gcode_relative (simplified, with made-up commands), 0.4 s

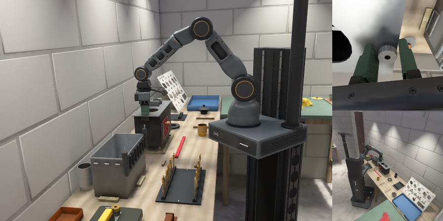R 390 -325 229, 0 -1 -100, 49 87 -1, 33. Base. Camera 1008 897 594, -50 -83 -26, -85 53 -4

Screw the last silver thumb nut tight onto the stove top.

G91 G1 X0.0 Y-0.2 Z0.4 A0.2 B0.1 C46.0 S32.9
